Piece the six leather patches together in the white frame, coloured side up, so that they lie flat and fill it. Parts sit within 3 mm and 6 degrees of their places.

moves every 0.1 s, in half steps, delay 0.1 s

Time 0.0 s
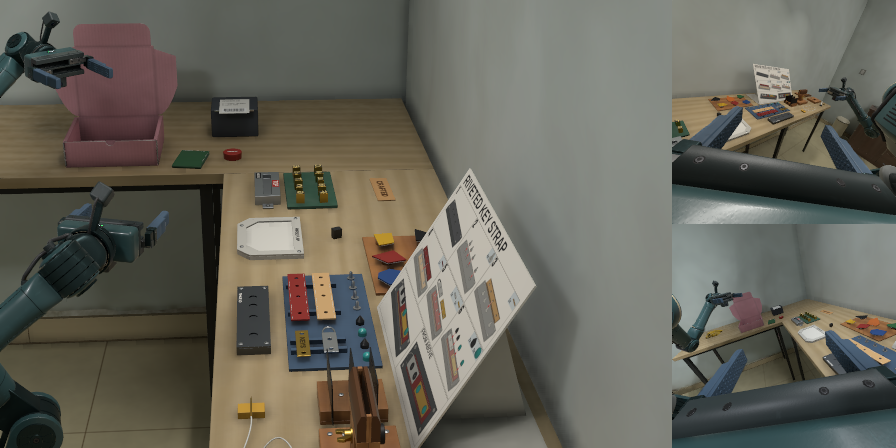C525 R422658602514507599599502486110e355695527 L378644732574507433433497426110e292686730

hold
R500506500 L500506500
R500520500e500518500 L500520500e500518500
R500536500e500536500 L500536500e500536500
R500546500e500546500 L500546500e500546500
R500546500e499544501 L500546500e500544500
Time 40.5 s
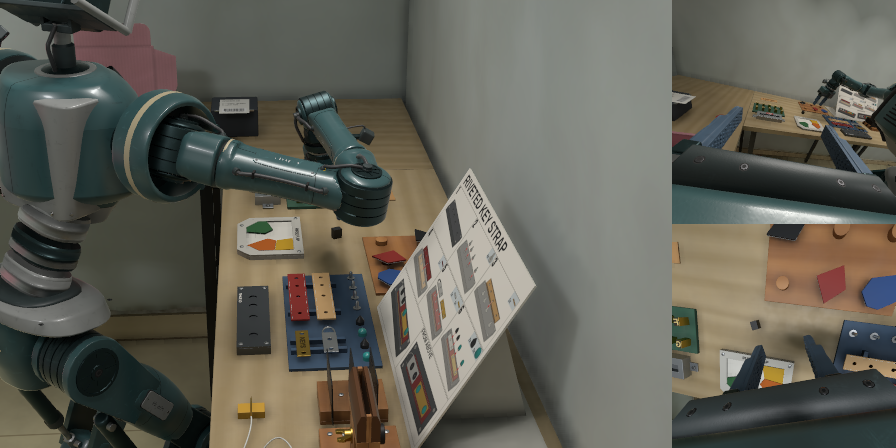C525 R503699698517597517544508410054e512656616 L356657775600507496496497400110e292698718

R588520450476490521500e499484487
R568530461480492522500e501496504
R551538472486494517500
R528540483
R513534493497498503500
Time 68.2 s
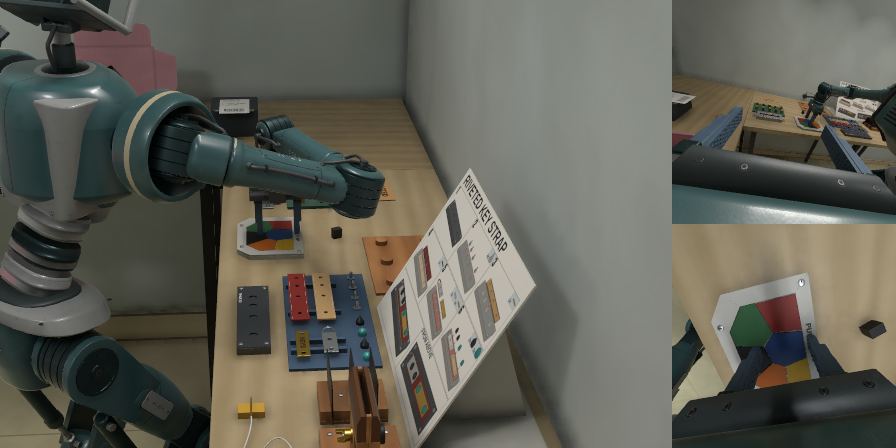C525 R472719715501600508600498509062e510666646 L356657775600507496496497400110e292698718

R497492500494500503500
R492486497491502506500
R475486494489502506500
R459492490490502504500
R459502493
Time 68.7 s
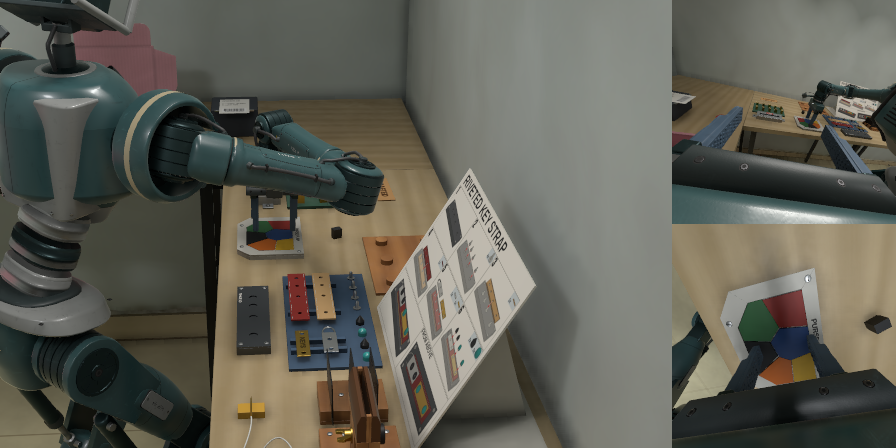C525 R469716714498600502600502508062e509666649 L356657775600507496496497400110e292698718

R473510495499500501500
R487514498499500501500
R496512499
R500508500
hold
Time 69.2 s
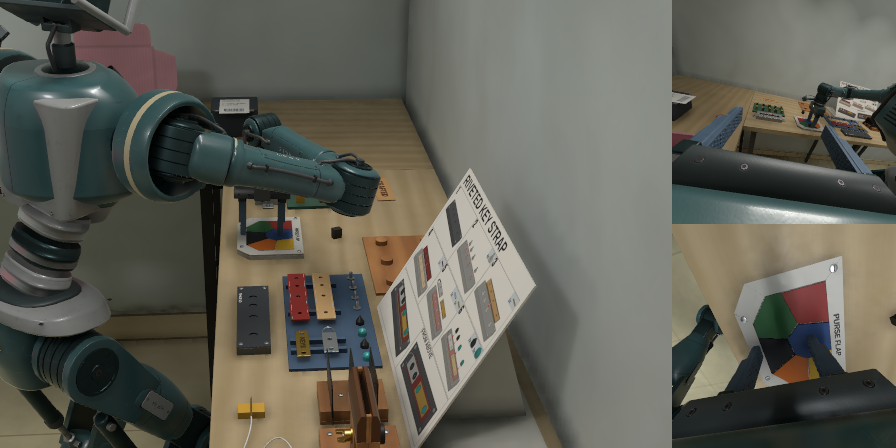C525 R464719713497600500600503508062e508668652 L356657775600507496496496400110e292698718

R500502500
hold
R500500500
R500492500
R500480500500500500518
R506466497501498499500
R517458495504494496500
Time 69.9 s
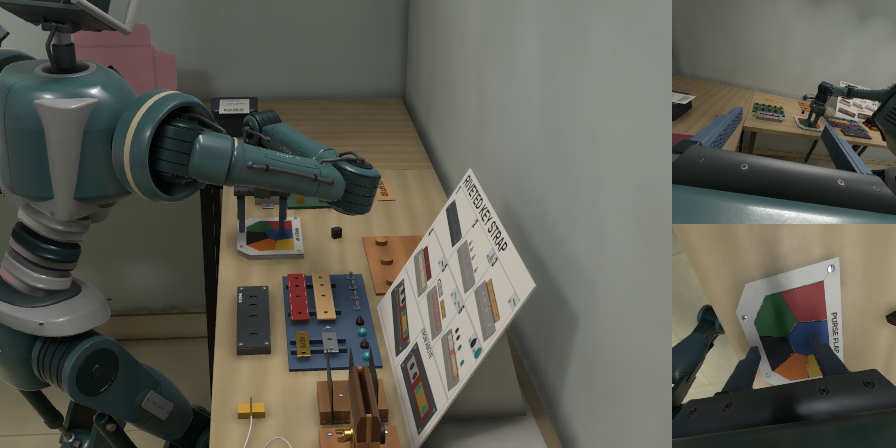C525 R464716713497600500600503508073e508667652 L356657775600507496496496400110e292698718

R544458485511488489500
R570460477517482483500
R589454468523474478500
R597446467523470472500
R587446474520474475500
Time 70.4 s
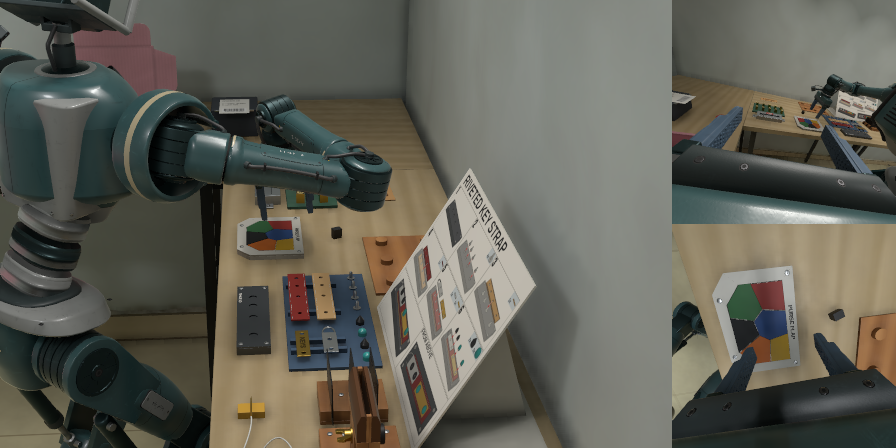C525 R482703707512598517595484525080e513658634 L356657775600507496496497400110e292698718

R572450482514480478500
R554464489510486485500
R538476493507490490500
R521488496
hold
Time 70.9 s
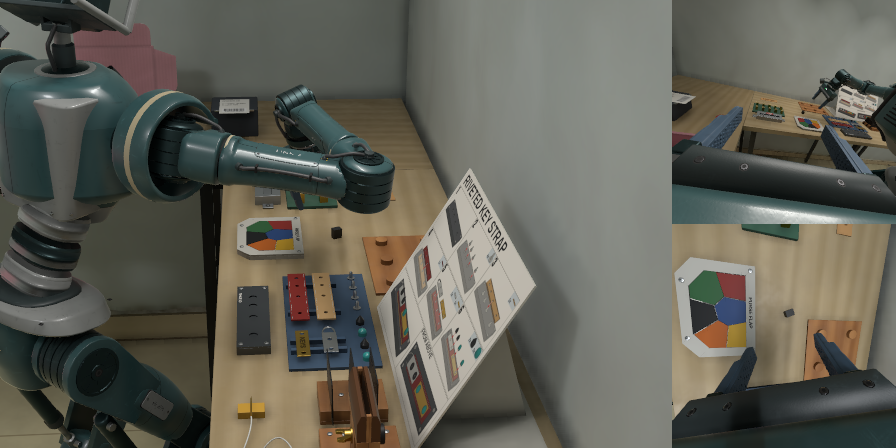C525 R495695704521594527589470534080e513653622 L356657775600507496496497400110e292698718

hold
hold
R499500501499500499500
hold
R500500500
hold
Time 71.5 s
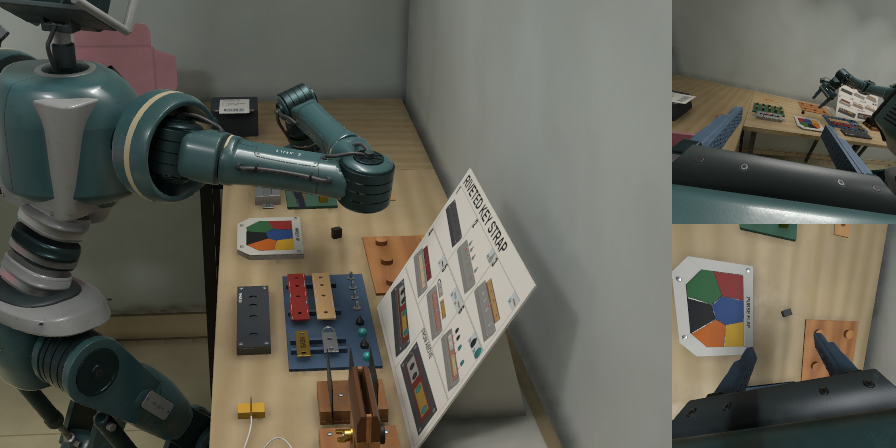C525 R495694705522594527589469535080e513653622 L356657775600507496496496400110e292698718

hold
hold
hold
hold
hold
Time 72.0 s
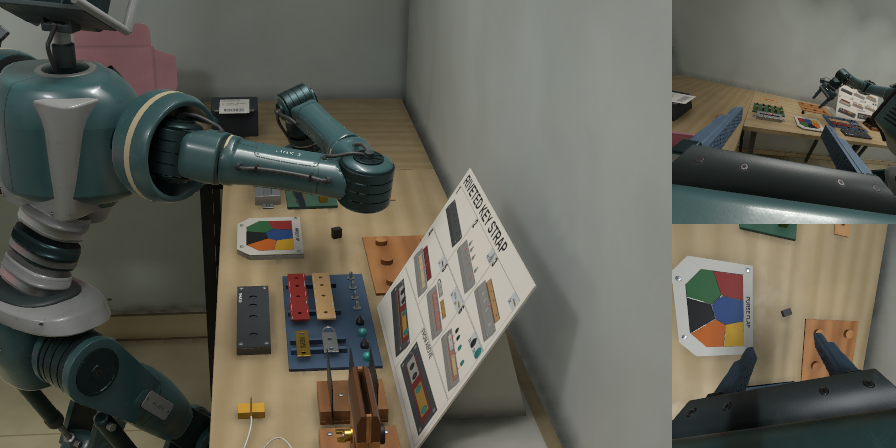C525 R495694704522594527589469535080e513652621 L356657775600507496496497400110e292698718

hold
hold
hold
hold
hold
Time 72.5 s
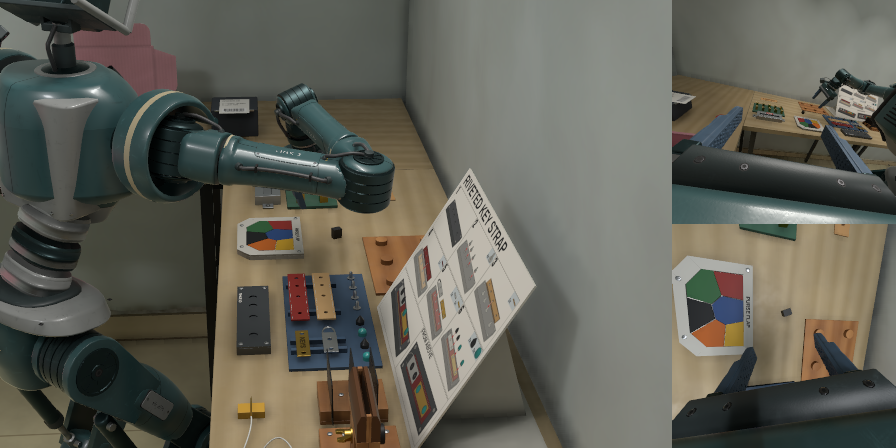C525 R495694704522594527589469535080e513652621 L356657775600507496496497400110e292698718

done
